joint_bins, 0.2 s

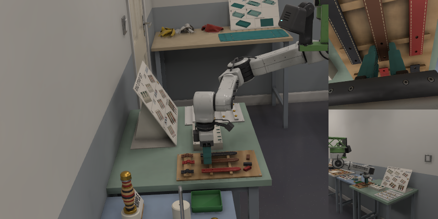R joints 8 73 -93 98 73 -90 78, 782 320 25, 0 0 -100, -22 98 0, 24. Torso joints 357. Base. Camera 489 1775 805, 27 -89 -36, -96 -26 -9

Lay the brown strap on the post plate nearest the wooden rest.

136 133 132 137 133 122 128 57 128 128 128 128
